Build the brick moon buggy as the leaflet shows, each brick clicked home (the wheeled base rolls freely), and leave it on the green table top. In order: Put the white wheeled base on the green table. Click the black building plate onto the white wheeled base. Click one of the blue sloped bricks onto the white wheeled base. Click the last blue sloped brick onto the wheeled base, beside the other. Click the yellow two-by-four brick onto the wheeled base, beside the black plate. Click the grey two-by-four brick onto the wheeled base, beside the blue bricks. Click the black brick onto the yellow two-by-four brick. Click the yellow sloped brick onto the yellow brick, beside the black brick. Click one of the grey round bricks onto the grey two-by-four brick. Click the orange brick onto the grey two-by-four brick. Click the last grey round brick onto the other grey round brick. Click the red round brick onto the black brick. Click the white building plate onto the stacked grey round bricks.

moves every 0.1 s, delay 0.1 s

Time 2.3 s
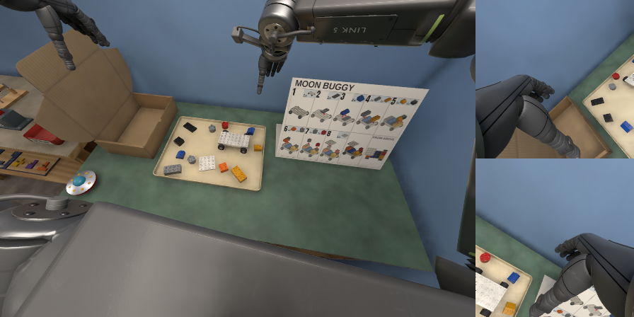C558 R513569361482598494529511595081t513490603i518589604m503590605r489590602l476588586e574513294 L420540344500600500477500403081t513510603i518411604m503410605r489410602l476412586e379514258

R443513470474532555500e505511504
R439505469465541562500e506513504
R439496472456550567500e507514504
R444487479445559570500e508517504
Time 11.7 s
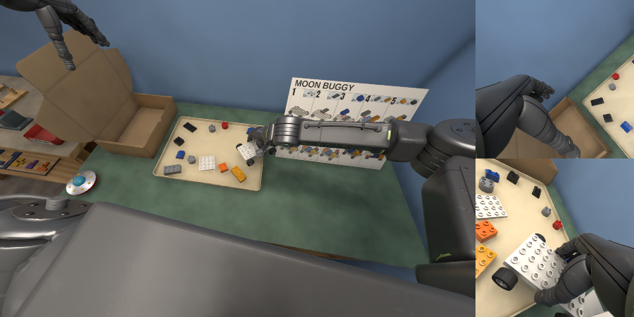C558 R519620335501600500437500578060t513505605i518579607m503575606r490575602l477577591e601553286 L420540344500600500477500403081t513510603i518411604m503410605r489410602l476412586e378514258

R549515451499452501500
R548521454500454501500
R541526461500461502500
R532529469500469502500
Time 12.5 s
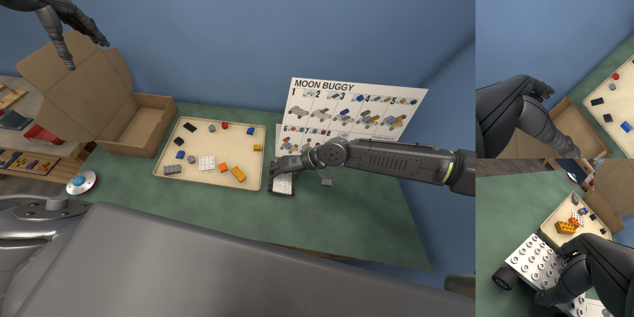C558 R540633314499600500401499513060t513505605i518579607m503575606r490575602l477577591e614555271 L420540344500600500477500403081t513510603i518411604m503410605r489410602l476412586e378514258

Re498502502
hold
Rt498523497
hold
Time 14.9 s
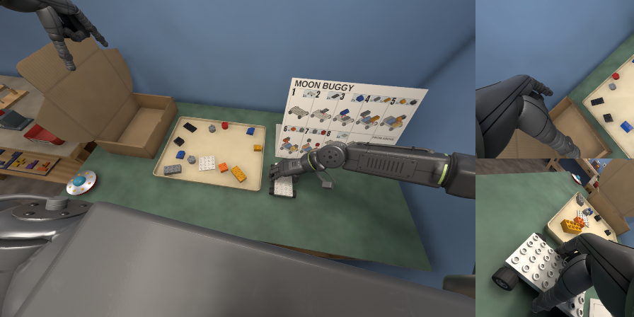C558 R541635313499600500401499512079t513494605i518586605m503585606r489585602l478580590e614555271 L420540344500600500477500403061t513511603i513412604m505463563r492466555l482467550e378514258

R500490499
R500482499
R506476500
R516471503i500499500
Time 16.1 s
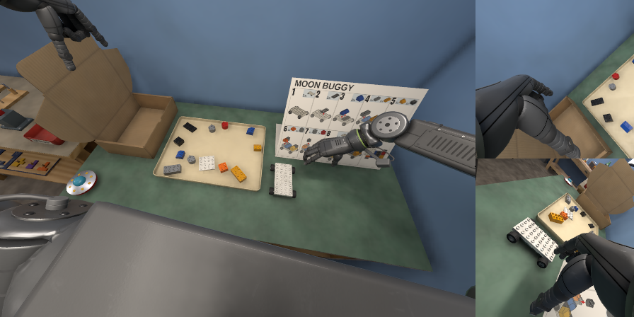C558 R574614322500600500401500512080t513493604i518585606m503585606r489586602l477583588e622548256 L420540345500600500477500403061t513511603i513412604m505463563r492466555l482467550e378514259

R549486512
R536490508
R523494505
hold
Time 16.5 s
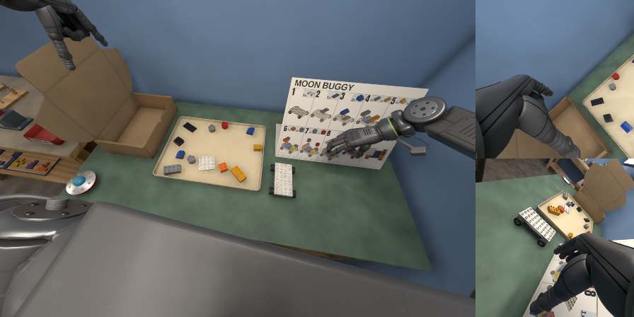C558 R590610326500600500401500512080t513493604i518585606m503585606r489586602l477583588e622547255 L420540344500600500477500403061t513511603i513412604m505463563r492466555l482467550e378514258

hold
hold
hold
hold
hold
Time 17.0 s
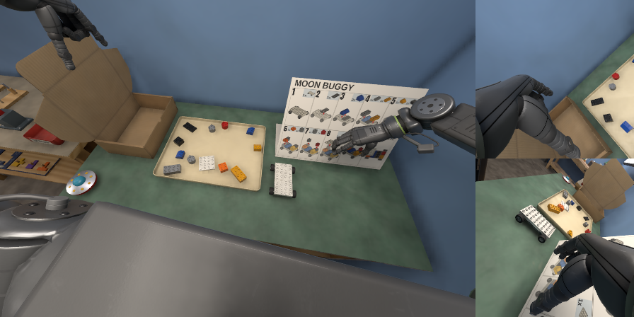C558 R592609327500600500401500512080t513493604i518585606m503585606r489586602l477583588e622547256 L420540344500600500477500403061t513511603i513412604m505463563r492466555l482467550e378514258

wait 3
L500500499
L503504501500502501500
L509510505499505502500
L516520509499510502500e499507521
L522530513498514503500e498514529
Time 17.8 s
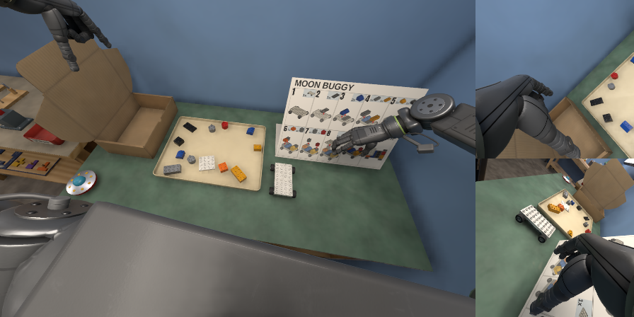C558 R592609327500600500401500512080t513493604i518585606m503585606r489586602l477583588e622547256 L422542346498600499472499404061t513511603i513412604m505463563r492466555l482467550e378515261

L528540514498517502500e497522535
R499500499 L531550514498520502500e497529538
L532557512498521500500e497536537
L530563508499521499500e496545533
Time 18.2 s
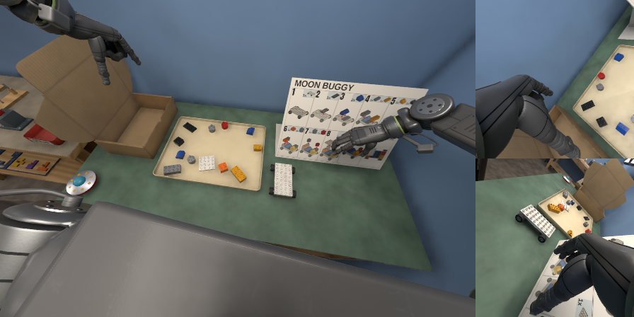C558 R592610327500600500401501512080t513493604i518585606m503585606r489586602l477583588e622547256 L431557351495600497454495412061t513511603i513412604m505463563r492466555l482467550e377522272

L526566503499519497500e495552525
R500499499 L520567498500517496500e494556515
L511565494501514495500e494557505
L503562491501510495500e494554495
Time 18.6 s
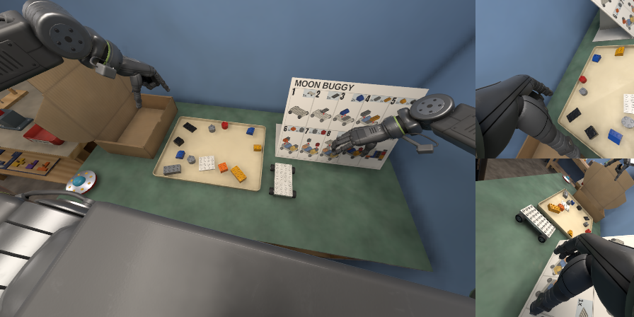C558 R592609326500600500401500512080t513493604i518585606m503585606r489586602l477583588e622547255 L438578351498600497437496423061t513511603i513412604m505463563r492466555l482467550e376539279

L495556488502506496500e494550486
L489550486502504498500e494539479
L484543485e495530476
L482535485502500500500e496520476
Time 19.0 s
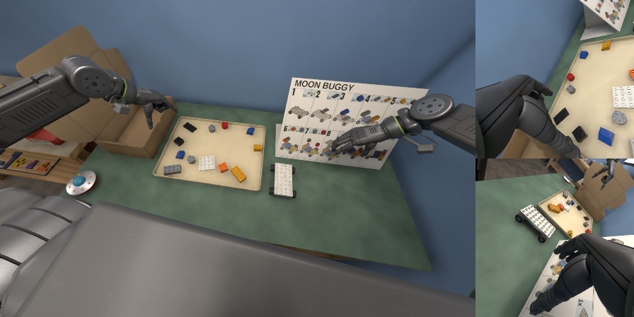C558 R592609326500600500401500512080t513493604i518585606m503585606r489586602l477583588e622547255 L436595348501600499432500427061t513511603i513412604m505463563r492466555l482467550e374554273

L484526487501499501500
L488518490
L493509494
hold
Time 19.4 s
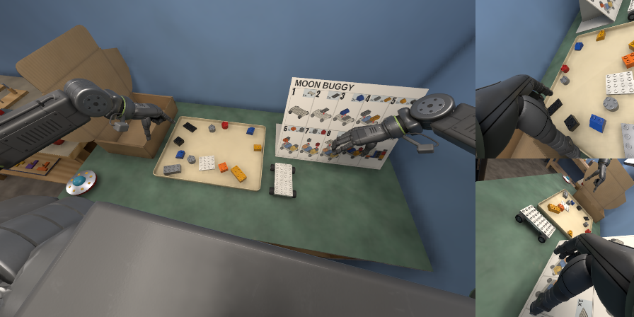C558 R592609327500600500401500512080t513493604i518585606m503585606r489586602l477583588e622547256 L432602345501600500433500426061t513511603i513412604m505463563r492466555l482467550e373558268

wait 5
L500499498
hold
hold
hold
hold
Le501506500
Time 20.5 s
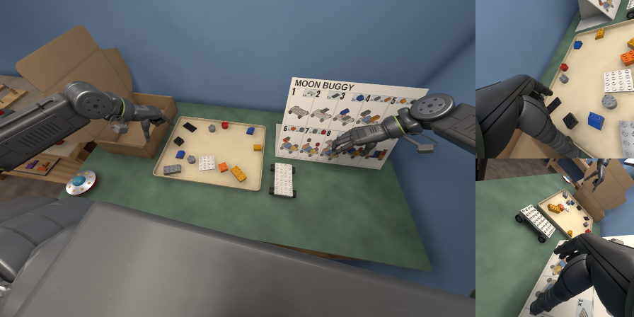C558 R592609327500600500401500512080t513493604i518585606m503585606r489586602l477583588e622547256 L432602345500600499433500426061t513511603i513412604m505463563r492466555l482467550e373558267

Le502514499
Le504522499
Le506527499
L500499499i500501500e508531500
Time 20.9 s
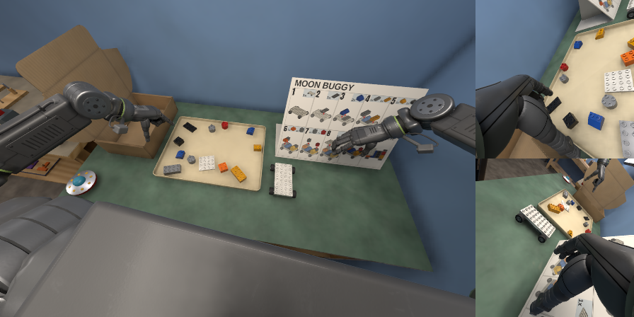C558 R592609327500600500401500512080t513493604i518585606m503585606r489586602l477583588e622547256 L432602345500600500433500426061t513511603i513412604m505463563r492466555l482467550e374564267

L501501501501501500500t500494501i500506501e508525503
L502503504501503500500t500491500i499511496e505512507
L503507510500506500500t500489495i500511491e501495513
L505511516500509500500t500487488i500508488e499480521
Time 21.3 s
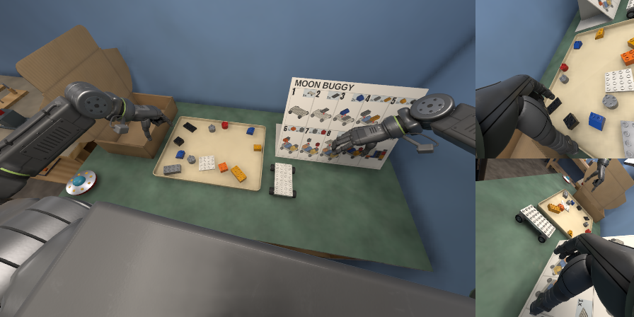C558 R592609327500600500401500512080t513493604i518585606m503585606r489586602l477583588e622547256 L432603346500600500431500428044t513501603i513425602m505463563r492466555l482467550e376569268

L506516523500512500500t500489488i501508489e501474530
L505520529501515500500t500489491i500510494e508492534
L504523533501516500500t500495499i500502500e517517535
L506524535501518500500t500490498i501510496m500500498r500500498l500499498e525534536
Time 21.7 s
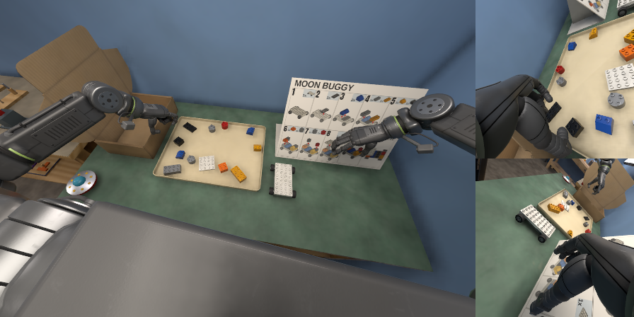C558 R592610327500600500401500512080t513493604i518585606m503585606r489586602l477583588e622547256 L434609354500600499421500439026t513488592i513435592m505463563r492466555l482467550e378566277

L509525536501519500500t500499499i500503499m500500499r500500501l500499500
L511525535501519501500t500498498i500504498r500500501l500500501
L511526535501519501500t501491497i501508498m500500499r500500499l500500499e537529540
L511526534501519500500t501500500i500499501m500500501r500499500l500501500e535517541
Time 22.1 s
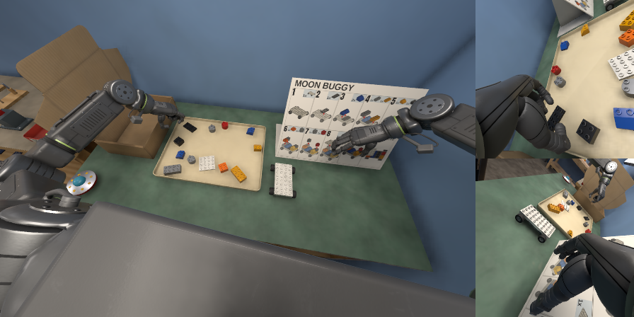C558 R592609326501600500401501512080t513493604i518585606m503585606r489586602l477583588e622547255 L436618366500600500410500456018t513483590i514441590m505463561r492466555l482467550e388578289

L510527534501519500500t500498500i500501500r500500499e535508541
L509527533501518500500t500504501i499494501r500500501e535501542
L508526531501516501500e536497540
L507524527501514501500e535495536
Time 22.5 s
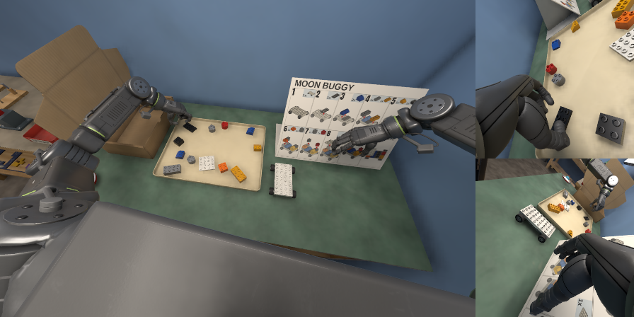C558 R592609326501600500401501512080t513493604i518585606m503585606r489586602l477583588e622547255 L439627377500600499403500475019t513483590i514439591m505463562r492466555l482468550e399580302

L505521521501511501500e531495529
L503517515501508500500e525496522
L502513509501505500500e517497515
L501508504e510497509
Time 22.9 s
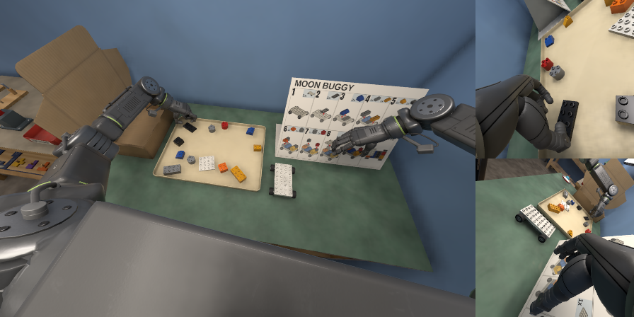C558 R592609326500600500401500512080t513493604i518585606m503585606r489586602l477583588e622547255 L441633383500600500401500486020t514483590i514438591m505463562r492466555l482468550e407579310

L500505501
hold
hold
hold
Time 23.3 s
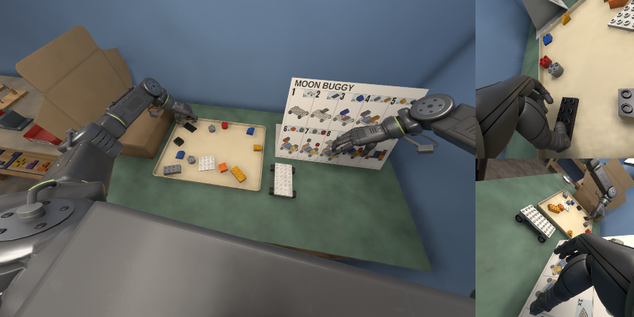C558 R592610326500600500401500512080t513493604i518585606m503585606r489586602l477583588e622547255 L441634383500600500401500486020t514483590i514438591m505463562r492466555l482468550e408578311

L501500499
L502504499
L503509499
L502513499500501500500
L502515499
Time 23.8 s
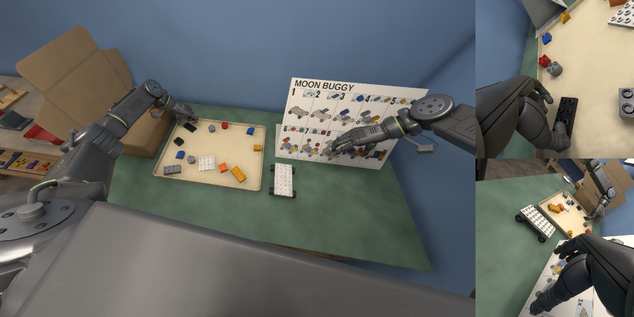C558 R592610326500600500401500512080t513493604i518585606m503585606r489586602l477583588e622547255 L441637383500600500401500487020t514483590i514438591m505463562r492466555l482468550e409579311

L501513499
L501509499
hold
Li500500501
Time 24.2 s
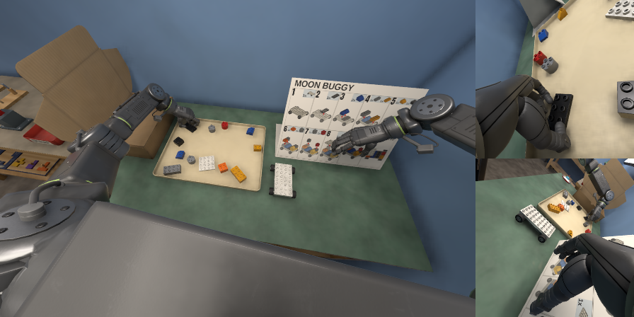C558 R592610326500600500401500512080t513493604i518585606m503585606r489586602l477583588e622547255 L442640384500600500401500487021t514484590i514438591m505463562r492466555l482468550e411580312

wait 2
Li500504501
hold
Li501504501
Li501504501
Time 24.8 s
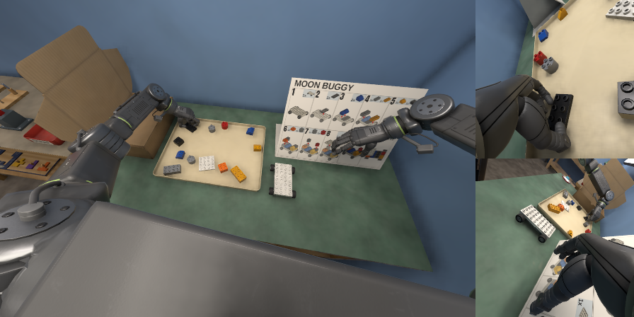C558 R592610326500600500401500512080t513493604i518585606m503585606r489586602l477583588e622547255 L442640384500600500401500487019t514484590i514441591m505463562r492466555l482468550e411580312

Li500504501
Lt500499500i499500500
Lt500495499i500503499m500500499r500500499l501499500
Lm500500498r500500498l501499498
Lt500495499m500500497
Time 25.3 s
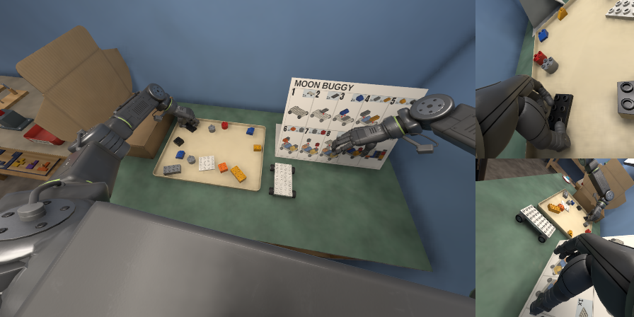C558 R592610326500600500401500512080t513493604i518585606m503585606r489586602l477583588e622547256 L442640384500600500401500487017t514482590i514442591m505463561r492466555l482467549e411580312

Lr500500498l500500498
Lt500497499i501505499m500500498r500500498
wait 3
L505496495500499500500
L511491491500498500500
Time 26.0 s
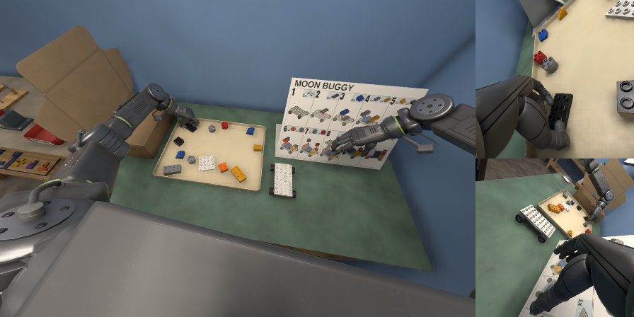C558 R592610326500600500401500512080t513493604i518585606m503585606r489586602l477583588e622547256 L442640384500600500401500487016t514482591i514442591m505463558r492466552l482467547e411580312

L522486484500497500500
L534483476500495500500
L547482467500493500500t500496499i501506498m500500498r500499499l500499499
L559483460500492500500t500494498i501508497r500499498e481499485
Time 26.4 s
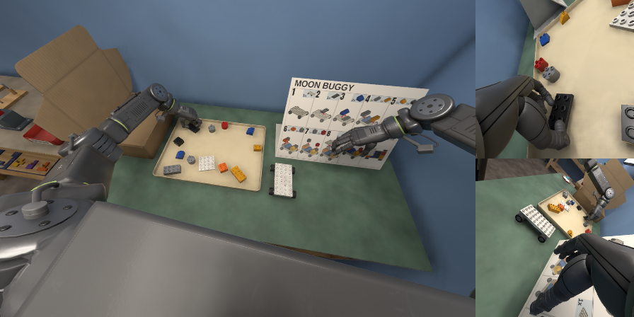C558 R592609326500600500401500512080t513493604i518585606m503585606r489586602l477583588e622547255 L449636379499600500401499483016t514481591i514442592m505463558r492466552l482467547e404581306

L566485455499491499500
L570487453499490499500t500492497i501509497m500500498r500499498l500500498
L571488452499490499500
L571490451499490499500t501491497i502511496m500499498r500499498l500499498
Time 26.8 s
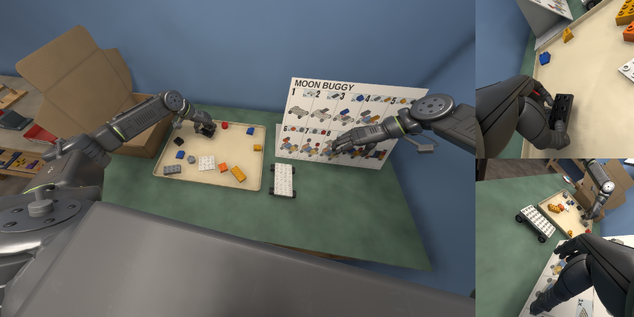C558 R592609326500600500401500512080t513493604i518585606m503585606r489586602l477583588e622547255 L469632366498600500404498473016t514481591i514442592m505463556r492465550l482466545e401581304

L571491451500490498500t501490496
L571492452500490498500i502512495m500499498r500500498l500499499
L571492453500490498500
L571493453500490499500
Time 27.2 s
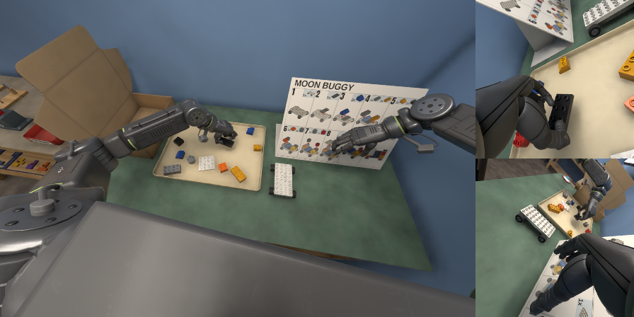C558 R592609326500600500401500512080t513493604i518585606m503585606r489586602l477583588e622547255 L492629351499600500407499463016t514481591i514442592m505462554r492464548l481465544e408586305

L571494453500490499500
L571495453500489499500
L570497453499489499500
L569498454500489499500e562515510
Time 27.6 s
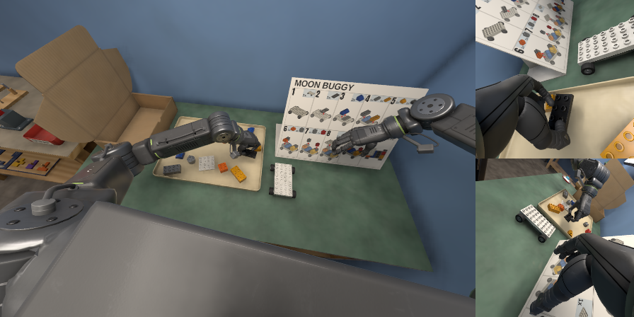C558 R592609326500600500401500512080t513493604i518585606m503585606r489586602l477583588e622547255 L514628336499600499412499453017t514481591i514442592m505462553r492464547l481465543e424595308

L563500457500491499500e558500516
L556501462500492499500e552488521
L544503470500494499500e543485518
L532505477500495499500e534487513
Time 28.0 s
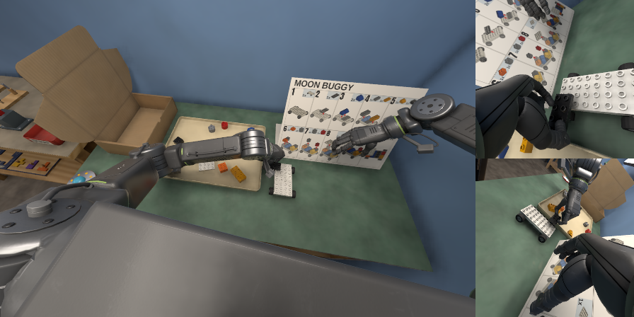C558 R591610326500600500401500512080t513493604i518585606m503585606r489586602l477583588e622547255 L534628323500600499417499444017t514481591i514442592m505462553r492464547l481465543e441594313

L520506485500497500500e523492507
L511506491500498500500e514497503
hold
hold
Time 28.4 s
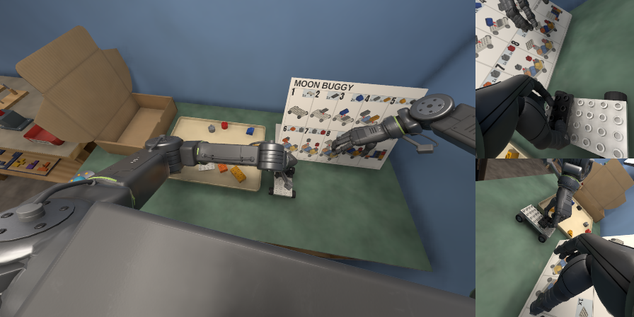C558 R591610326500600500401500512080t513493604i518585606m503585606r489586602l477583588e622547255 L541630318500600499419499441017t514481591i514442592m505462553r492464547l481465543e447593315

hold
hold
hold
Lt499489496r499499499l500500499
L498500500
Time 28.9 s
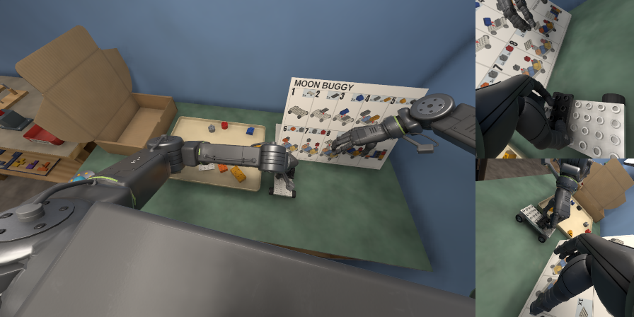C558 R591609326500600500401500512080t513493604i518585606m503585606r489586602l477583588e622547255 L542630318500600499419499441017t514481591i514442592m505462553r492464547l481465543e447593315

hold
hold
hold
L497499500500498499500
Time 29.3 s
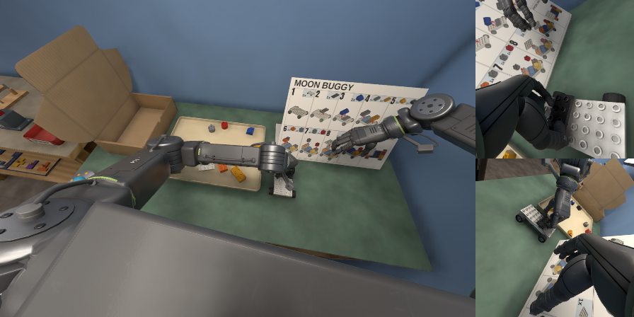C558 R591609326500600500401500512080t513493604i518585606m503585606r489586602l477583588e622547255 L541630318500600499419499441016t512481591i514442592m505462553r491464547l481465543e447593315

L496500500500496498500
L497500500500496498500
L498502500
L499503499
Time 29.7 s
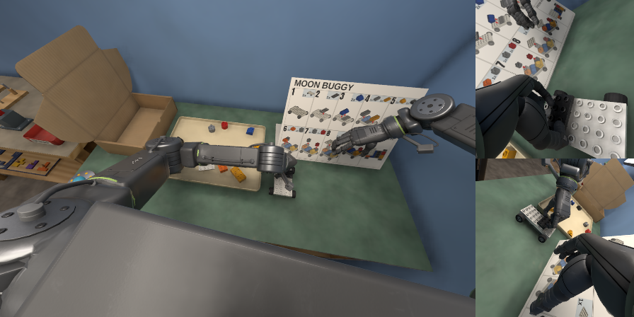C558 R591609326500600500401500512080t513493604i518585606m503585606r489586602l477583588e622547255 L541631318502600499421501438016t512481591i514442592m505462553r491464547l481465543e446594314

L499503499
L499502499
hold
hold
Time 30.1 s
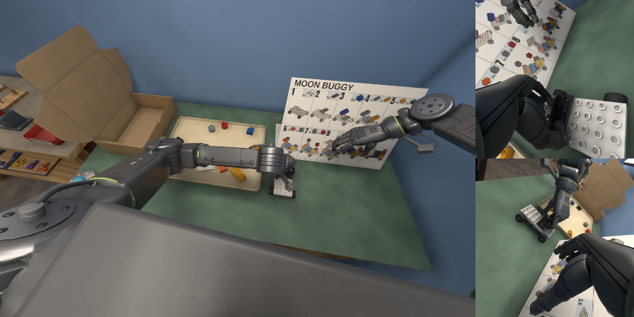C558 R591609326500600500401500512080t513493604i518585606m503585606r489586602l477583588e622547255 L541631318502600499422501438016t512481591i514442592m505462553r491464547l481465543e446594314

hold
L498506500
L498511499499500500500
L498516499t502490496
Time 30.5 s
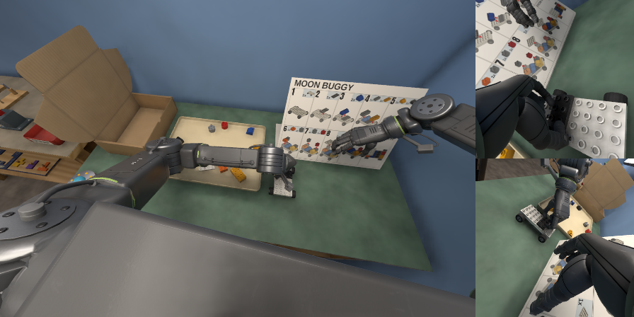C558 R592609327500600500401500512080t513493604i518585606m503585606r489586602l477583588e622547256 L541632319502600499422501438016t512481591i514442592m505462553r491464547l481465543e446594314

L498520499499500500500
L499519500
L499515500
L499507499
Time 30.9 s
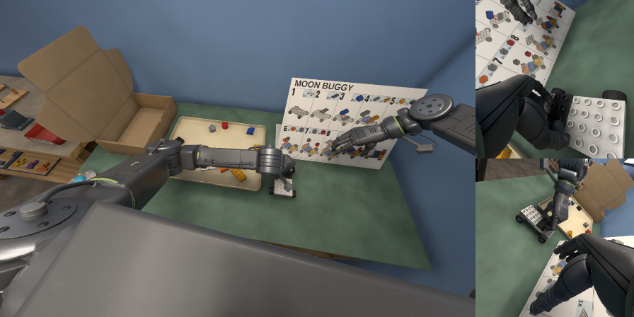C558 R592609327500600500401500512080t513493604i518585606m503585606r489586602l477583588e623547257 L542633319503600498422502438017t513481589i514441589m505462553r491464547l481465543e447595314

L499500499
L499498499
hold
hold
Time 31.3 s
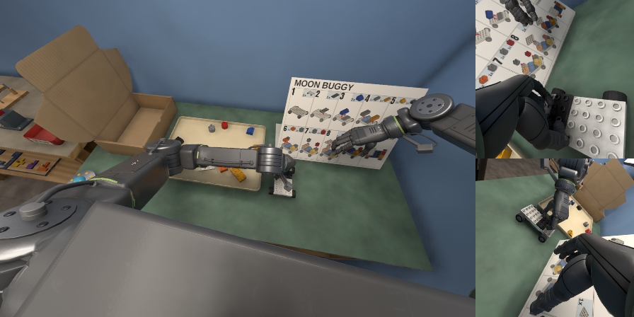C558 R592610327500600500401500512080t513493604i518585606m503585606r489586602l477583588e622547256 L541632319502600498422500438017t513481590i514442591m505462553r491464547l481465543e446595313

hold
hold
hold
hold
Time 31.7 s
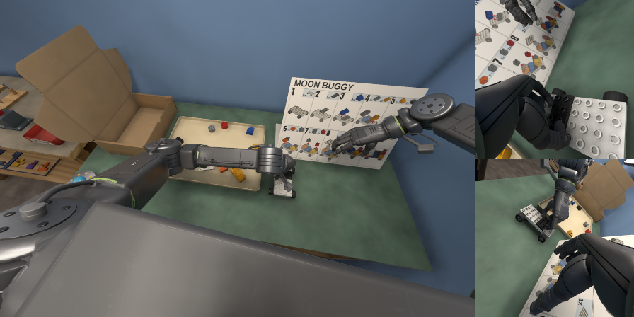C558 R591609326500600500401500512080t513493604i518585606m503585606r489586602l477583588e622547256 L541632318502600498422500438017t513481591i514442592m505462553r491464547l481465543e446595313

L499500500t501491497i501509497
Lt500497499i500503499
Lt500501500i500499500
Lt500502500
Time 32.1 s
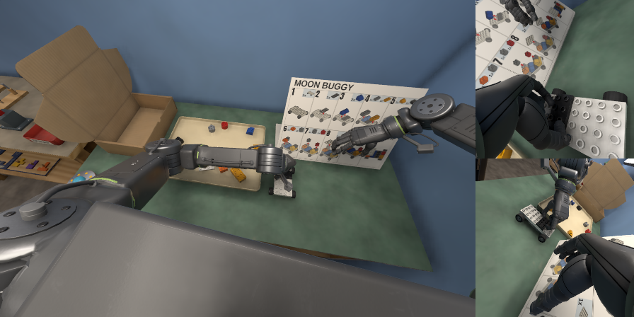C558 R591609326500600500401500512080t513493604i518585606m503585606r489586602l477583588e622547255 L541632318502600498422500438017t513481591i514442592m505462553r491464547l481465543e446595313

Lt500503500i500498500
L499499499t500503500i500497500
hold
Li500498500m500501502r500500501l500500501
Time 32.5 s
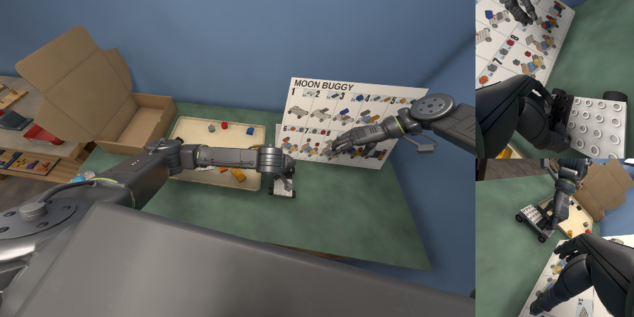C558 R591609326500600500401500512080t513493604i518585606m503585606r489586602l477583588e622547255 L541632318502600498422500438022t513485591i514439591m505462553r491464547l481465543e446595313

L499496499t500499500m500501505r500501503l501501503
L499493499r501503504l501503504
L499483499t501499500m500500505r500501504l501501503e501486510
L499476499m500500505e502478516
L498479499r500500502l500500501e502479515
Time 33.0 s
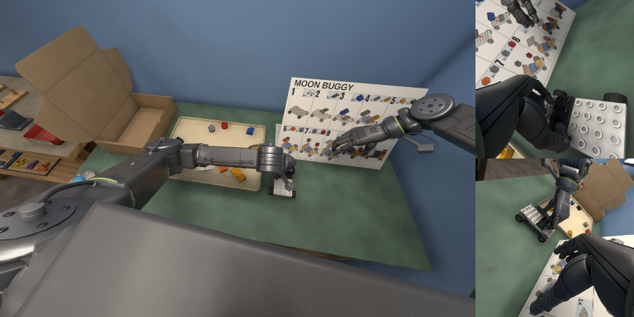C558 R591609326500600500401500512080t513493604i518585606m503585606r489586602l477583588e622547255 L541630318502600498422500438021t513484591i514438592m505463559r492466551l482467546e446592315

L498487500l500500501
Lr500500502l500500501
Lr500500502l500500501
L499499499l500500501
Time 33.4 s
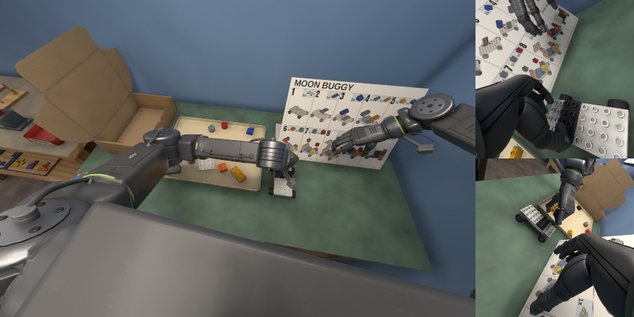C558 R591609326500600500401500512080t513493604i518585606m503585606r489586602l477583588e622547255 L541625318502600498422500438021t514484591i514438592m505463562r492466553l482467548e446588318

Lr500500502l501500501
Ll501500501
Lt500502503i499497505m500500504
Lt500508510i501488512m499497519l500500501
Lt501519513i503479512m499478536
Lt501522509i505479507m500457537
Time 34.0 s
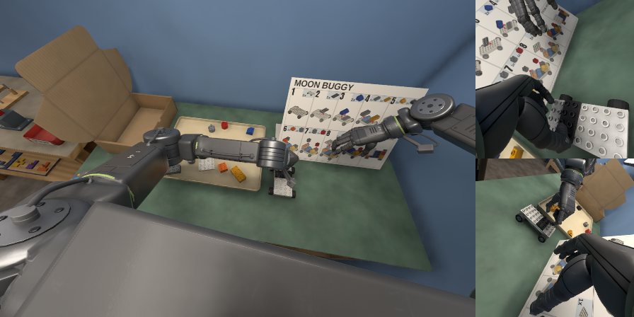C558 R591609326500600500401500512080t513493604i518585606m503585606r489586602l477583588e622547255 L541625318502600498422500438030t514489598i514429601m505463575r492466555l482467549e446588318

Lt500517503i505486501m501453523r500501500
Lt498508499m501470506
Lt498504499m501485500
Li501500500
